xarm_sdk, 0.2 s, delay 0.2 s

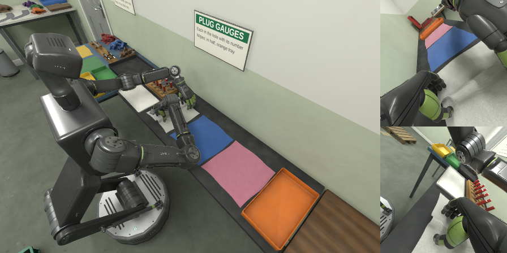R 384 61 18, 0 4 -100, -2 100 4, 53, tips 15 13 124, 21 80 125, 4 80 125, -13 81 121, -28 83 109. L 565 50 15, 0 -1 -100, -1 100 -1, 48, tips 15 -15 124, 21 -78 125, 4 -78 125, -13 -79 122, -28 -80 109. Base. Camera 48 -640 794, 41 51 -75, 77 -64 -1
right.set_servo_cartesian([384.0, 60.6, 18.2, 178.0, 0.0, -179.1])
right.set_gripper_position(466)
right.move_thumb(14.6, 12.6, 124.5)
right.move_index(20.8, 80.0, 125.2)
right.move_middle(4.0, 80.5, 125.2)
right.move_ring(-12.7, 80.7, 121.4)
right.move_little(-28.0, 82.5, 109.3)
left.set_servo_cartesian([565.3, 49.6, 14.8, -179.5, 0.2, -179.4])
left.set_gripper_position(427)
left.move_thumb(14.8, -15.1, 124.2)
left.move_index(21.1, -78.5, 125.1)
left.move_middle(4.0, -78.3, 125.1)
left.move_ring(-12.7, -78.7, 121.7)
left.move_little(-27.9, -80.4, 109.0)
base.move(0.0, 0.0, 0.0)

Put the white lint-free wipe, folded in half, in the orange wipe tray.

right.set_servo_cartesian([383.8, 60.9, 16.2, 177.9, 0.0, -179.0])
right.set_gripper_position(470)
right.move_thumb(14.5, 11.9, 123.9)
right.move_middle(3.9, 80.7, 125.0)
right.move_ring(-12.5, 80.7, 121.7)
right.move_little(-27.2, 82.1, 109.6)
left.set_servo_cartesian([565.6, 50.0, 12.8, -179.3, 0.2, -179.4])
left.set_gripper_position(416)
left.move_thumb(15.0, -16.0, 124.0)
left.move_index(21.2, -78.9, 125.1)
left.move_middle(4.0, -77.4, 125.1)
left.move_ring(-12.7, -78.9, 121.7)
left.move_little(-27.8, -80.6, 109.0)
